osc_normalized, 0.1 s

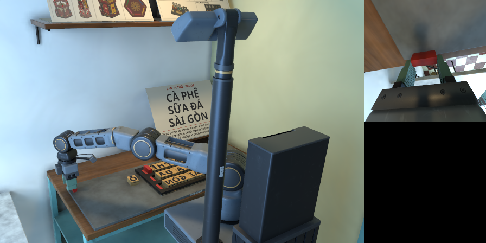R 533 442 56, 1 0 -100, -100 -3 -1, 49. Base. Camera -711 695 790, 79 -50 -35, -52 -85 4

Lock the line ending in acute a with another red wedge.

[-0.005, -0.013, 0.071, 0.000, 0.000, 0.000, 0.15, 0.000, 0.000, 0.000]
